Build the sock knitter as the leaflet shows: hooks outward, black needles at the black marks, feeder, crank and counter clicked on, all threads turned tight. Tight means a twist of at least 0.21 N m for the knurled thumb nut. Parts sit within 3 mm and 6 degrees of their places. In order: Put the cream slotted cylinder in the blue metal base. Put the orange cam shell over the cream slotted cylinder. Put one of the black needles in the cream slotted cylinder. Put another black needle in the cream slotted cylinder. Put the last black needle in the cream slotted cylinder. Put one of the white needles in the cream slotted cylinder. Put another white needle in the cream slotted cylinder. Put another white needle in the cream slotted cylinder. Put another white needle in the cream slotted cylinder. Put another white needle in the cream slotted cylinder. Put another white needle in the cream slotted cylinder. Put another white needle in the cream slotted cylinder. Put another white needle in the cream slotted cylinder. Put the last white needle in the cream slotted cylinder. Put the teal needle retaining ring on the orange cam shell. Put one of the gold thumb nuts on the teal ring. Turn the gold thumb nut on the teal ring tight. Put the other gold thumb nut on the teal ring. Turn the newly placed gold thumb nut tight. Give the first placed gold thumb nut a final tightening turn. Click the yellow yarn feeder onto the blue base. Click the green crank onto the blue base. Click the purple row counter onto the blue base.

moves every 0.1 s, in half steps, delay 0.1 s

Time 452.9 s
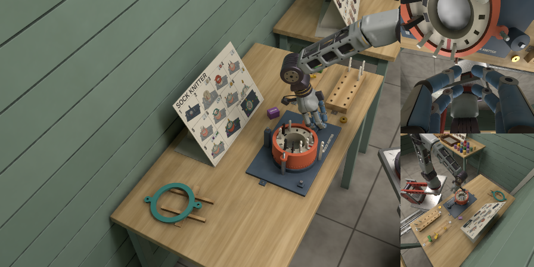C546 R579788531538592491526499597015t518484647i518515647m482514646r482485646e630680510

R575502611490468513500
R575504611489460516500
R575506611491456517500
R576508613491454517500
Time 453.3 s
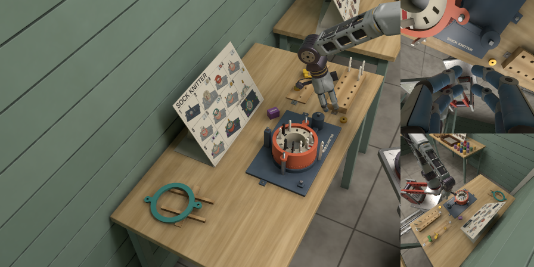C546 R593788553530595492503508600014t518485647i518515647m482514646r482485646e640677515

R576510613492454516500
R575510614495454516500
R573510613495454516500
R575510614497452515500
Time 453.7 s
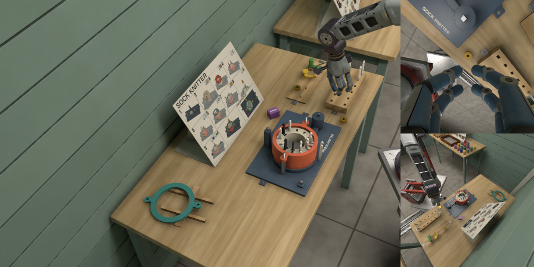C546 R608790576521598494471512595014t518485647i518515647m482514646r482485646e646677519

R575512614497452515500
R575514614499452516500
R576516613499452516500
R576516613501452514500
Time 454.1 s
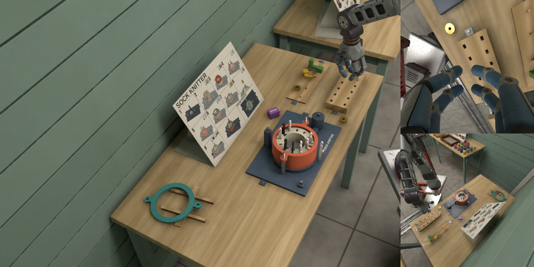C546 R623793599511599497441509580014t518485647i518515647m482514646r482485646e649678528

R575516614501454514500
R572516614503460513500
R571520609503468510500
R565524599504478505500
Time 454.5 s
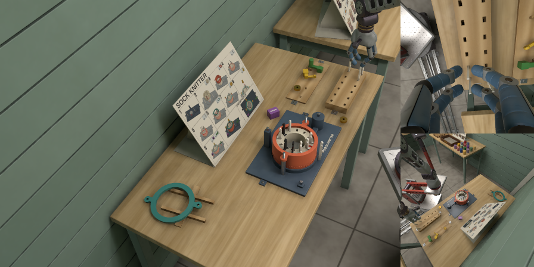C546 R638796622501600499419502559014t518485647i518515647m482514646r482485646e654683542

R549532574
R528538547503496500500
R511540522
R502536506
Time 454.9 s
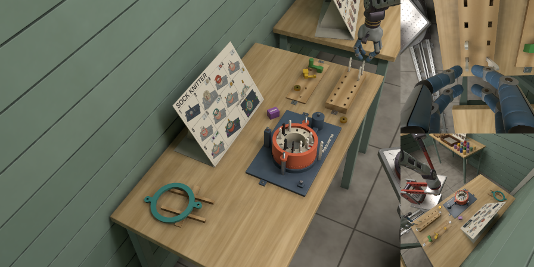C546 R646804636500600500415500552014t518485647i518515647m482514646r482485646e657690557

R499522498500500500500
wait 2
R500500500i500499500
Rt500504500i500496500m500497500r500503500
Rt500505500i500494500m500496500r500505500
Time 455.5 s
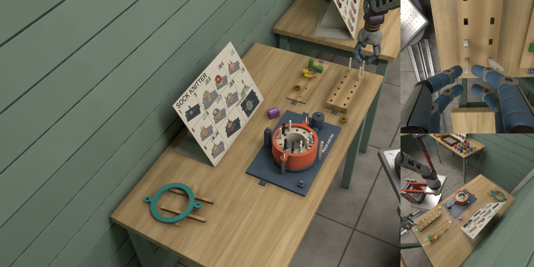C546 R646806636500600500415500552014t518485647i518515647m482514646r482485646e657691558

Rt500505500i500494500m500496500
Rt500505500i500494500m500495500r500505500
Rt500503500i500497500m500495500r500505500
Rt500500499i500499499m500495500r500505500
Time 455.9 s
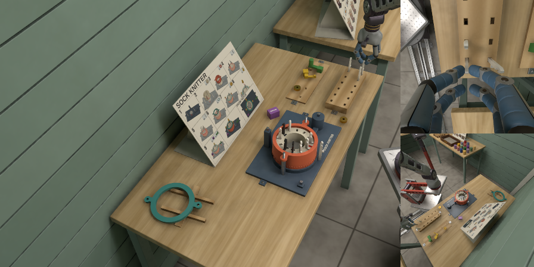C546 R646806636500600500415500552004t518490647i518510647m482510646r482490646e657691558

Rm500496500r500505500
Rt500511495i500483492m500488494r500512494
Rt500521490i500471484m500476485r500524485
Rt500526486i500464478m500468478r500532478
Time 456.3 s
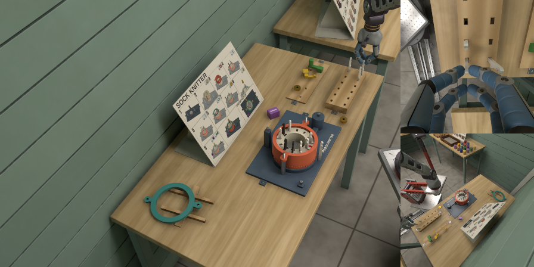C546 R646806636500600500415500552003t518490646i518509647m482506647r482494647e657691558

R500484500i500465478r500530479
R500460500m500470480
R498432497
R494410492500502500500
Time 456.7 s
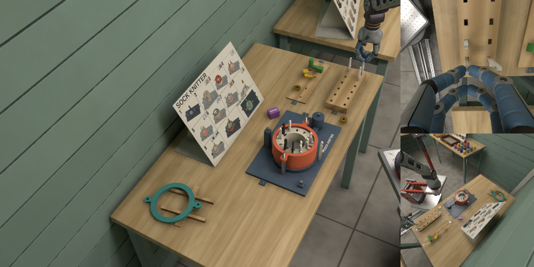C546 R646803636500600500415500552000t518492646i518508647m482505645r482495645e657690556

R485394477500506500500
R469388456500512500500
R452398431500518500500
R442416414499522498500
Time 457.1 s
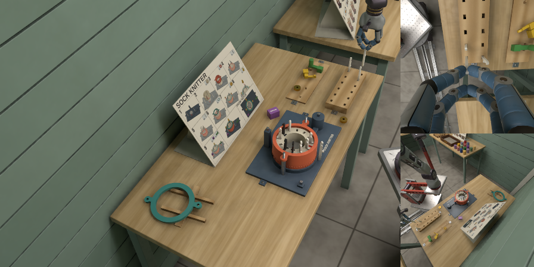C546 R642780630499600501418499557000t518492646i518508647m482505645r482495645e657682540

R435436401497526500500
R428450396498528501500
R425462391498528501500
R422472388498528501500
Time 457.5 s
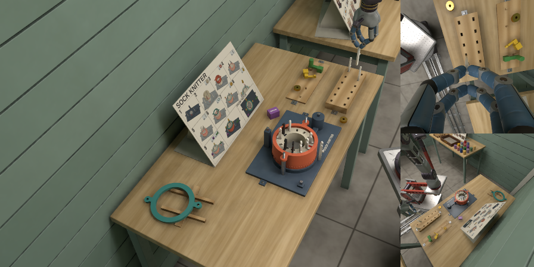C546 R630768612500600501428499569000t518492646i518508647m482505645r482495645e656677526

R423482385498528501500
R423488385498528501500
R421494387498526501500
R420498385498526501500
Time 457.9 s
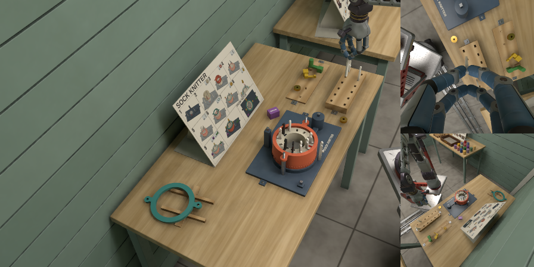C546 R615764589500600501443499582000t518492646i518508647m482505645r482495645e659674509

R420502385498528501500
R421506387498528501500
R421510387498528501500
R421512384498526501500
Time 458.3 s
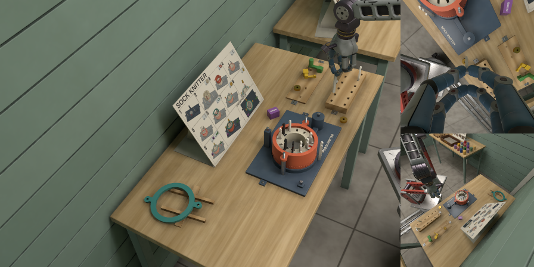C546 R599764566500600501459499591000t518492646i518508647m482505645r482495645e663674501

R421514387498522501500
R423516390498516501500
R436516406498510501500
R450514428498506501500
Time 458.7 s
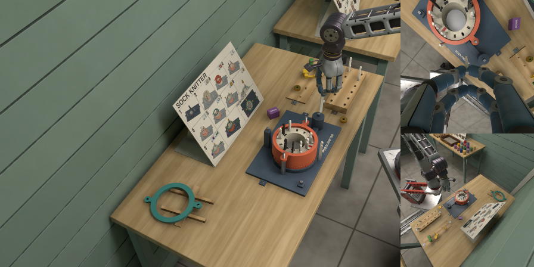C546 R584766543500600501474499597000t518492646i518508647m482505645r482495645e663674500

R469510456
R485506481
hold
R498502501498500501500
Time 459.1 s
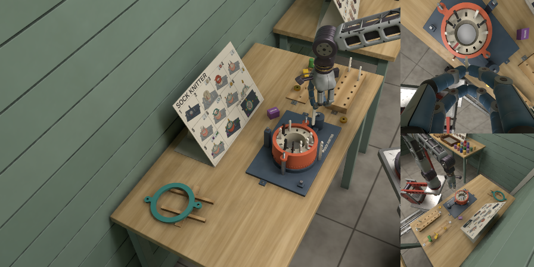C546 R577768532500600501477499597000t518492646i518508647m482505645r482495645e660674501

hold
R497506500
R493526498
R486550495503500500500
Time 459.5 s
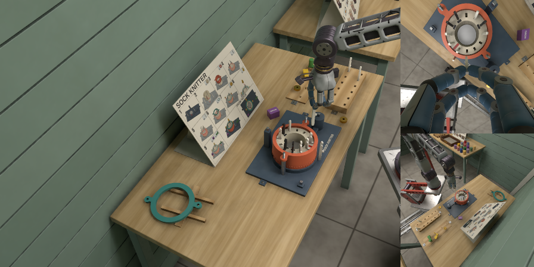C546 R577769532500600500477500597000t518492646i518508647m482505645r482495645e660674501

R486564495
R492564499503500500500
R497550502
R500534500
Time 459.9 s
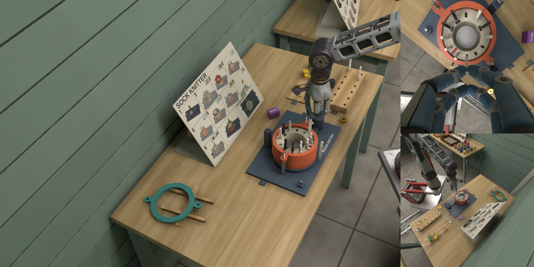C546 R574780532500600501477499597000t518492646i518508647m482505645r482495645e654674503

R500526500
R500530500
R500542500
R502548499
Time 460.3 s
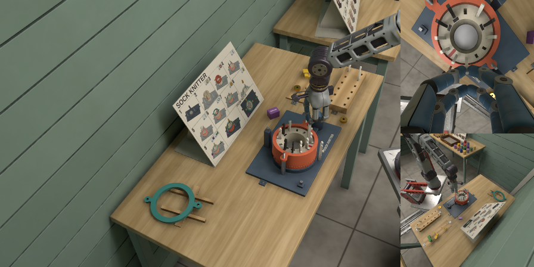C546 R574787532500600502477498597000t518492646i518508647m482505645r482495645e651674504

R500544500
R500528500
R500514500
hold
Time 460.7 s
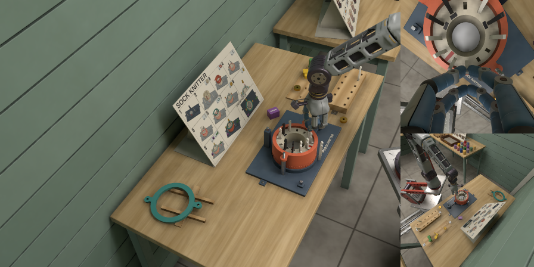C546 R574795532500600502477498597000t518492646i518508647m482505645r482495645e646675506

hold
R500500500t500523487i500467479m500471481r500528481
Rt500511495i500483492m500485493r500515493
Rt500499500i500499500m500499500r500501500
Ri500501500m500501500r500499500
hold
Rt500500499i500500499m500500499r500500499
Rt500499499i500501499m500501499r500499499
Rt500495500i500505500m500505500r500495500
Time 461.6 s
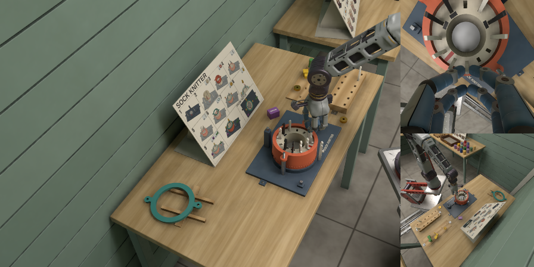C546 R574796532499600502477498597005t518490646i518510647m482507646r482493646e646675506

Rt500494500i500506499m500506500r500494500
Rt500496501i500504500m500506501r500494501
Rt500499500
R500486500
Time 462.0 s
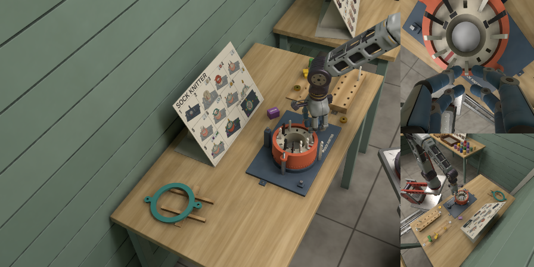C546 R574796532499600502477498597014t518485646i518515646m482513646r482487646e646675506

R501466502
R516460521
R535472549500498500500
R556488580499490498500
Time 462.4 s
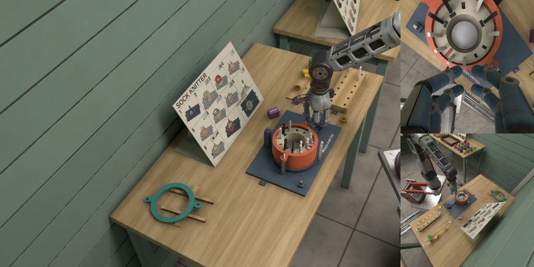C546 R576790535499600502477498597014t518485646i518515646m482514646r482486646e649675505

R570498602500482497500
R580504615502474499500
R584506617500468500500m500501500
R584508617499466498500
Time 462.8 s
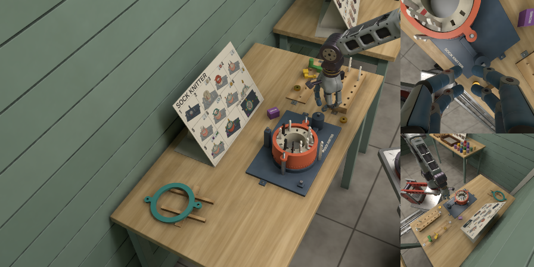C546 R593789558499600501461499592014t518485646i518515646m482514646r482486646e654674508

R581510617500466497500
R581512617502464499500
R583512618502464499500
R584514617502464499500
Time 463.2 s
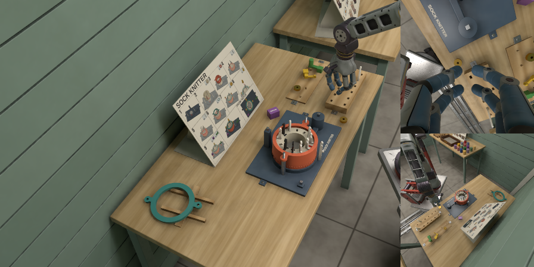C546 R607791579499600500442499581014t518485646i518515646m482515646r482486646e653675514

R583516618502466499500
R583516618502466499500
R583518618502466499500
R581520617502468499500
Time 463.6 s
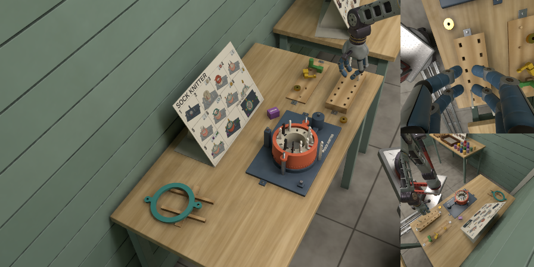C546 R624794603499600500424499565014t518485646i518515646m482515646r482486646e652678528

R580522615500474497500
R566528596500484497500
R548536569502492499500
R526542538
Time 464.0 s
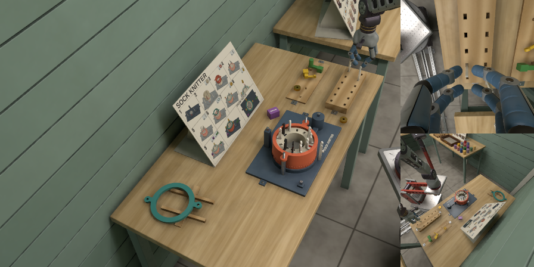C546 R639799624499600499415500553014t518485646i518515646m482515646r482486646e655684545

R511544517
R501534504
hold
hold
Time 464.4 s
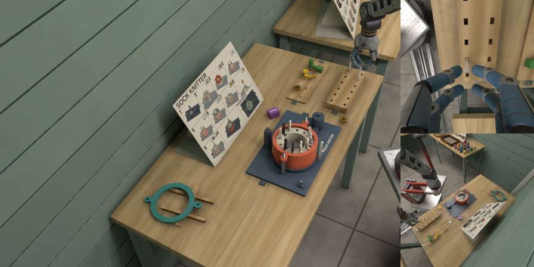C546 R641807627500600500415500552014t518485646i518515646m482515646r482486646e655688552

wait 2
Rt500501500i500498500m500498500r500501500
Rt500504500i500495500m500496500r500504500
Rm500496500
Rt500504500i500495500m500495500r500504500
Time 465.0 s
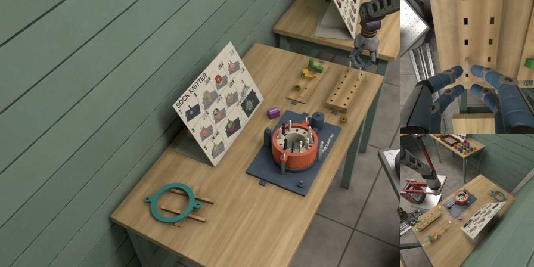C546 R641806627500600500415500552010t518487646i518513647m482513646r482488646e655688552

Rt500504500i500495500m500495500r500504500
Rt500504500i500495500m500495500r500504500
Rt500499500i500500499m500495500r500504500
Rt500501500i500498499m500499500r500501500
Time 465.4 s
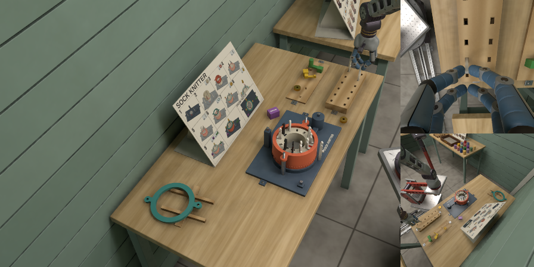C546 R641806627500600500415500552003t518490647i518509647m482507647r482492646e655688552

Rt500510495i500484492m500487493r500513493
Rt500520490i500472485m500475484r500525485
R500494500t500525486i500466478m500468478r500532478
R500472500i500467479r500530480
R496452495m500470480
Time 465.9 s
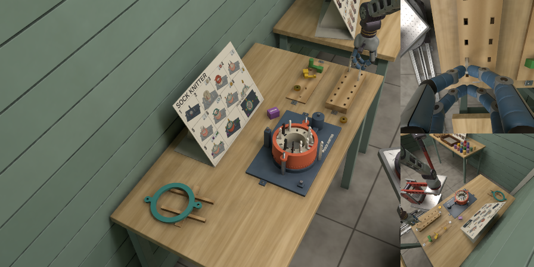C546 R641806627500600500415500552000t518492646i518507646m482505645r482495645e655688552

R484444479
R466448458
R442454431500504500500
R425458409500508500500
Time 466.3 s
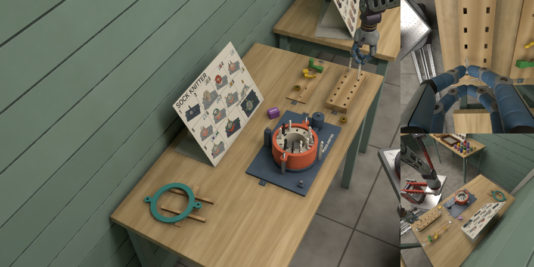C546 R638796623500600500415499552000t518492646i518507646m482504645r482495645e655684544

R416460396500510500500
R414460394498510501500
R413462393498512501500
R413464393498512501500
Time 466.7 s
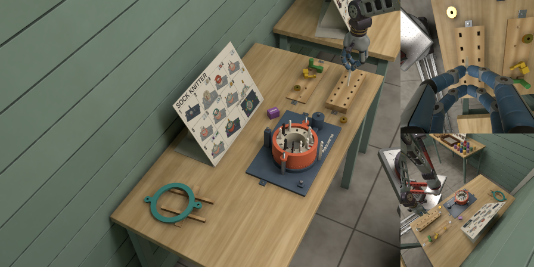C546 R622788603500600501418499557000t518492646i518507646m482504645r482495645e653678527

R413464393498512501500
R414464394498512501500
R413466393498512501500
R412466394498512501500
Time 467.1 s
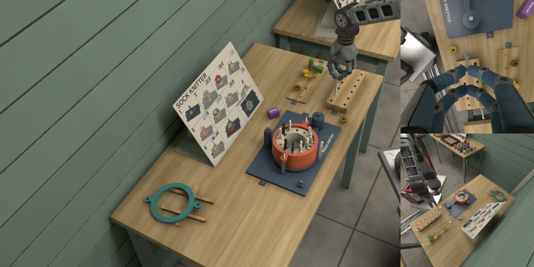C546 R602779579500600501424499565000t518492646i518507646m482504645r482495645e655674510

R412466394498512501500
R412466394498512501500
R413468396498510501500
R419470401498508501500
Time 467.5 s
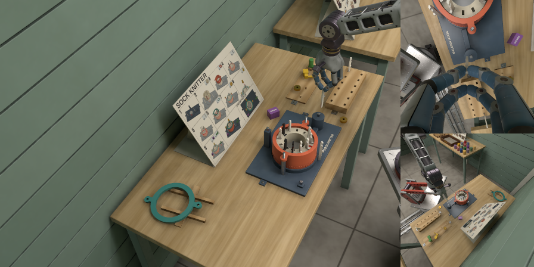C546 R587773560500600501429499570000t518492646i518507646m482504645r482495645e656674506

R435478421
R453484445
R474492472
hold
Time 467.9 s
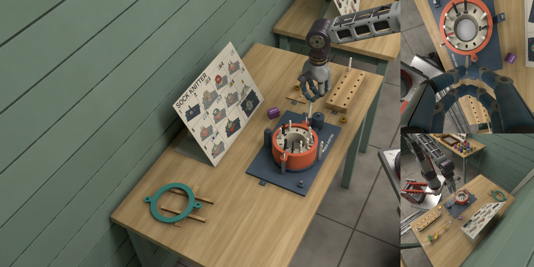C546 R574769543500600501431499573000t518492646i518507646m482504645r482495645e654674504

hold
R499504498497500500500
R494524495
R488548491
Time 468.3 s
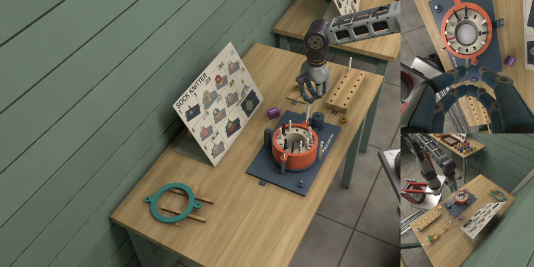C546 R572768542500600500431500573000t518492646i518507646m482504645r482495645e654674504

R488564491
R492564493
R498552497500502500500
R500536500
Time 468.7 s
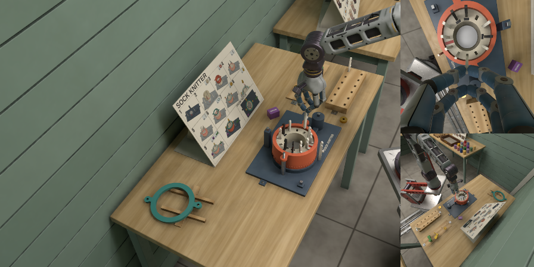C546 R570780540500600500431500573000t518492646i518507646m482504645r482495645e648675507

R500528500500500500500
R500528500
R500540500
R500548500
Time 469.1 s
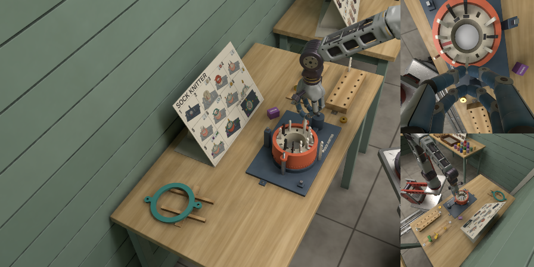C546 R570787540500600500432501573000t518492646i518507646m482504645r482495645e645676508

R500544500
R500530500
R500516500
hold
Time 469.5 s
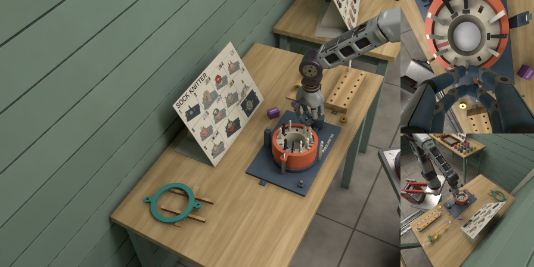C546 R570795540500600500432501573000t518492646i518507646m482504645r482495645e640677510

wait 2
Rt500512494i500483492m500484492r500516492
Rt500499500i500499500m500499500r500501500
Ri500501500m500501500r500499500
hold
Rt500500499i500500499m500500499r500500499
Ri500500499m500500499r500500499
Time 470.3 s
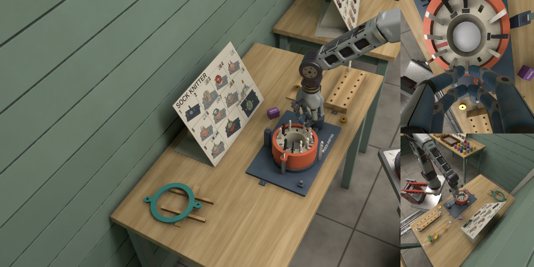C546 R570795540500600500432500573005t518490646i518510646m482507645r482492645e640677510

Rt500496500i500503500m500503500r500497500
Rt500496500i500504500m500503500r500497500
hold
Rt500499500m500504500r500497500
R500488500m500504501r500497501
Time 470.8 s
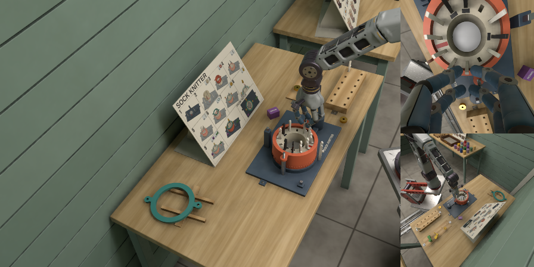C546 R570796540500600500432500573012t518486646i518513646m482510645r482489645e640677510

R500468500i500501500m500504501r500497501
R509460516m500503501r500497501
R524472542
R546486573500498500500
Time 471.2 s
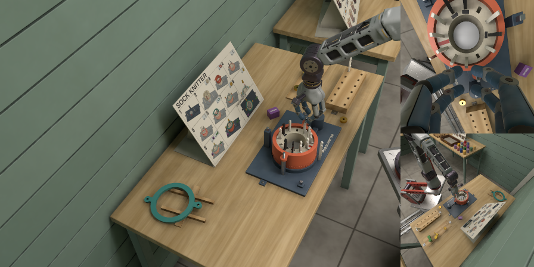C546 R571790542500600500432500573013t518486646i518514646m482514646r482487646e643676509

R561496597500496500500
R571502609502492499500
R572506614502490499500
R572506614502490499500
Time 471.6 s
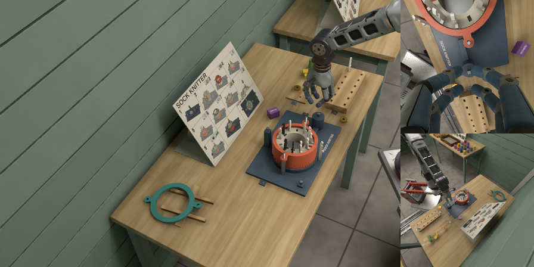C546 R584789562500600500429500570013t518486646i518514646m482514646r482486646e647676512

R573508615502490499500
R573508615502488499500
R573510615502488499500
R571512617502490499500
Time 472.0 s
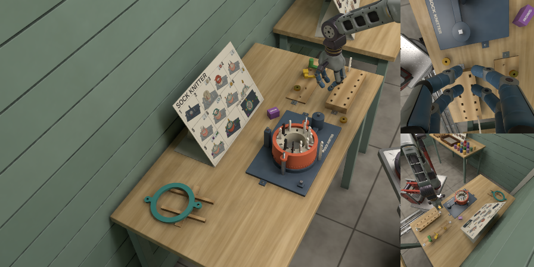C546 R598791585500600499424500565013t518486646i518514646m482514646r482486646e647677520

R571514617502490499500
R571514617502488499500
R572514614502488499500
R570514615503490500500
